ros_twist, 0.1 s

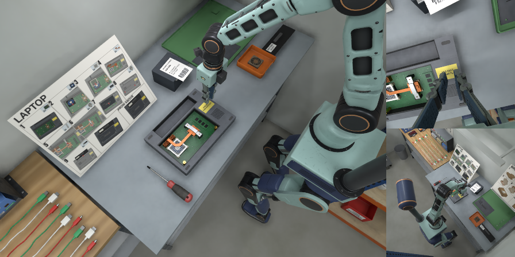R 457 110 84, 0 3 -100, -4 -100 -3, 18. Base. Camera 179 574 884, 27 -36 -89, -79 -61 0

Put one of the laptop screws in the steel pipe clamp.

twist: {linear: {x: 0.044, y: -0.231, z: -0.002}, angular: {x: 0.00, y: 0.00, z: 0.00}}
gripper: {position: 0.018}
cmd_vel: {linear: {x: 0.000, y: 0.000}, angular: {z: 0.00}}
